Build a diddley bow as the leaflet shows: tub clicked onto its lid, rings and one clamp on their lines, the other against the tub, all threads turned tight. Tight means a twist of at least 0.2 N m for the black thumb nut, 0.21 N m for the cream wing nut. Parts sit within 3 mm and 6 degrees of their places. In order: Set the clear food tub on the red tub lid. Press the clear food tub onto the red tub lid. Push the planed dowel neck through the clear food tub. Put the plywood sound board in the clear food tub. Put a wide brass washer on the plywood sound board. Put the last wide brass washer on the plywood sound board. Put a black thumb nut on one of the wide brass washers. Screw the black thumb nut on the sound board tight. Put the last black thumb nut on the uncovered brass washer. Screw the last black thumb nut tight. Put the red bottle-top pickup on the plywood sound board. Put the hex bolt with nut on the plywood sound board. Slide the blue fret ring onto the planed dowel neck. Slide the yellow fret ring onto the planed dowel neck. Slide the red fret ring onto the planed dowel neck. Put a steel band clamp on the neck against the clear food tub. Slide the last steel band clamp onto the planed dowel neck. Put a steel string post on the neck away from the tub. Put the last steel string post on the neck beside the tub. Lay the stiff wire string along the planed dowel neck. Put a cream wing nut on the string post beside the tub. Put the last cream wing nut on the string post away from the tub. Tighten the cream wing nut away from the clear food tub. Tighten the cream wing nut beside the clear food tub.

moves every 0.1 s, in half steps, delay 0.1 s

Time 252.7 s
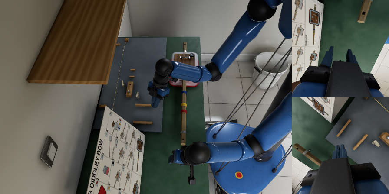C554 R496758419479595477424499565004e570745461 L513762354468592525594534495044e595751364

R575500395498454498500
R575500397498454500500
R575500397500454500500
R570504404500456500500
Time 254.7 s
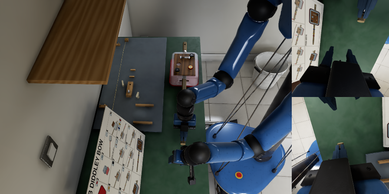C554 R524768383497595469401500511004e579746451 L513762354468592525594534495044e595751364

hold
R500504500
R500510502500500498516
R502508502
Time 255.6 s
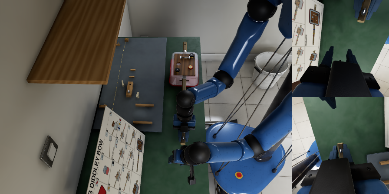C554 R524769383497595469401501511020e579746452 L513762354468592525594534495044e595751364

R498472502
R492450511
R468460540496498501500
R442486568492498501500
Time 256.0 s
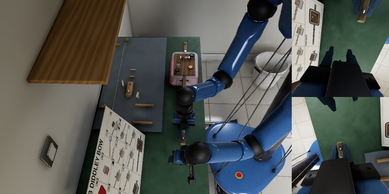C554 R523762385497595469401500510020e576744452 L513762354468592525594534495044e595751364

R427502588490500502500
R420506596490500502503
R418508596490498502500
R418508596490498502500
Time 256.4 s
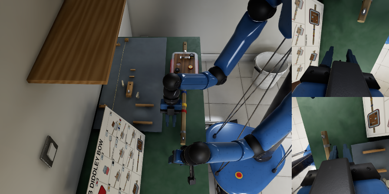C554 R508762402497593462400500510020e572745460 L513762354468592525594534495044e595751364

R418508596490500502500
R418508596492500501500
R418506598492500501500
R418506598490500502500
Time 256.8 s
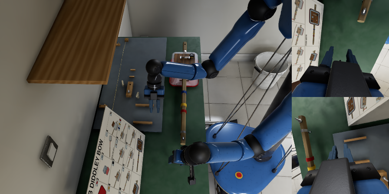C554 R490764423497589455400501509023e563743469 L513762354468591525594534495044e595751364

R418508596490500502500
R418508596490500502503
R420506596490500502500
R422506593492500501500
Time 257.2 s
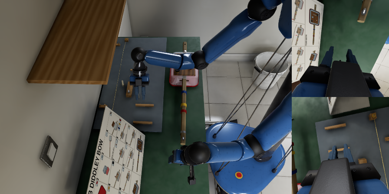C554 R470766448497585447400501508024e548732482 L513762354468592525594534495044e595751364

R432506580492500501500
R449504561494500503500
R473500533498500502500
R491498509
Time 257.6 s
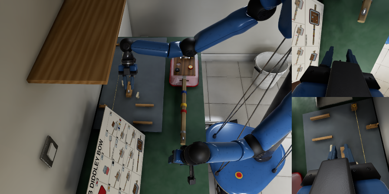C554 R456768464496582442400501507026e538720490 L513762354468592525594534495044e595751364

hold
hold
hold
hold
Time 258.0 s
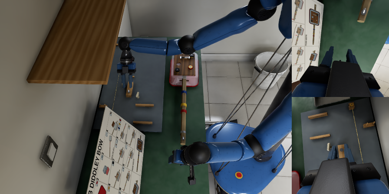C554 R456767464496582443400500507026e538720490 L513762354468592525594534495044e595751364

R500518498500500500497
R501534496500500500496
R502532498
R502524500
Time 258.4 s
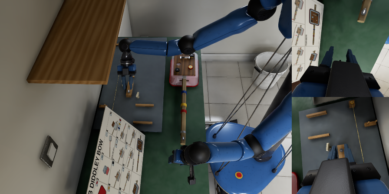C554 R456772463496582443400501507026e538720490 L513762354468592525594534495044e595751364

R500520500
R500518500
R500508500
hold
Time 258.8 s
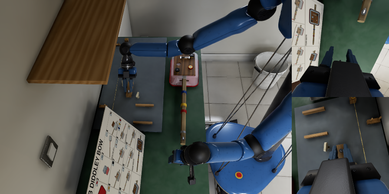C554 R456776463496582443400500507022e537719490 L513762354468592525594534495044e595751364

R500500500
R500500500500500500478
hold
hold
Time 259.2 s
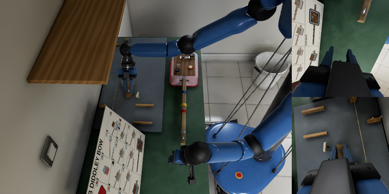C554 R456777463496582443400500507022e537719490 L513762354468592525594534495044e595751364

hold
hold
hold
R502498500
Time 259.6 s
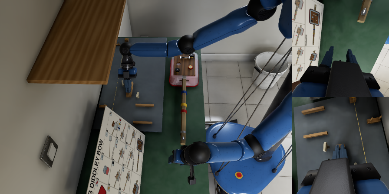C554 R456776464496582443400500508004e537719490 L513762354468592525594534495044e595751364

R502486500
R500470500
R500462498
R500464500
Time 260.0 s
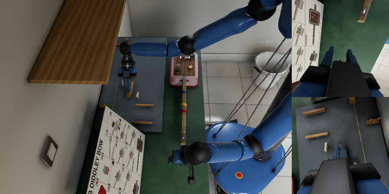C554 R456772463496582443400500508004e538720490 L513762354468592525594534495044e595751364

R500478500
hold
hold
R507470507500504500500
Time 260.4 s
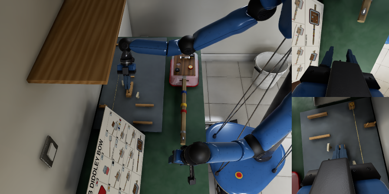C554 R456768463496582443400500507004e538720490 L513762354468592525594534495044e595751364

R519442517500510500500
R538444537500522500500
R555458554500530500500
R567474568498538500500
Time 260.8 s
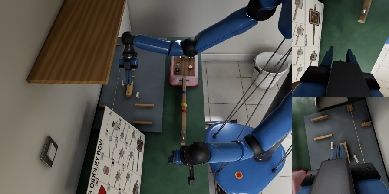C554 R460759468490582444401500517004e543727491 L513762354468592525594534495044e595751364

R578490581498544500500
R585500588498548500500
R587500590500548498500
R587500590500548498500
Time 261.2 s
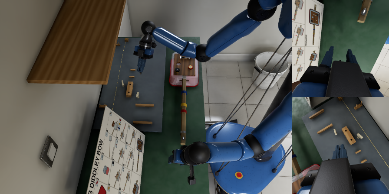C554 R479756487470582451414499551004e567745497 L513762354468592525594534495044e595751364

R587502590500550500500
R587502592500550500500
R587500592500548500500
R587502592500548500500
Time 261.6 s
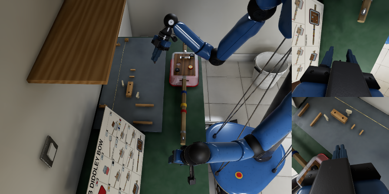C554 R495756504455581463435499576004e582752497 L513762354468592525594534495044e595751364

R588502593500550498500
R590502593500550498500
R590502593500550500500
R590502595500550500500
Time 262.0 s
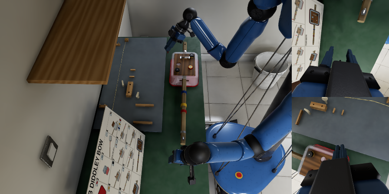C554 R515756524445581481468500595004e597756495 L513762354468592525594534495044e595751364

R590502593502550500500
R577514579502542500500
R558532560500532498500
R534530535500518498500
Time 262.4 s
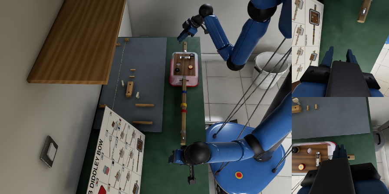C554 R533757543441581502502500600004e606757491 L513762354468592525594534495044e595751364

R512516514
R503504504502502500500
hold
hold
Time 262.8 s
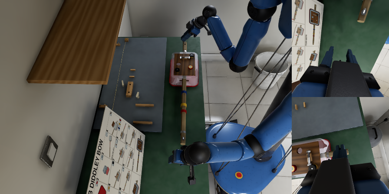C554 R538761548442581507511499599004e608758488 L513762354468592525594534495044e595751364

R506504499
R514510500498500500500
R514510500
R508506501
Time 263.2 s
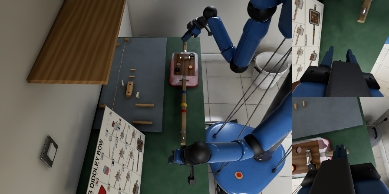C554 R540763548442581506511500599004e609758487 L513762354468592525594534495044e595751364

R502506500
R500510500
R500512500
R500512500
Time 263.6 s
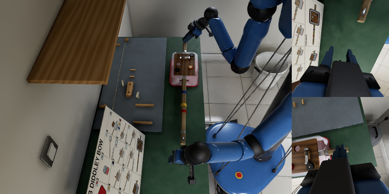C554 R540765548442581506510500599004e610758485 L513762354468592525594534495044e595751364

R500508500
hold
hold
R500500500
R500506502 L499500504500498500500
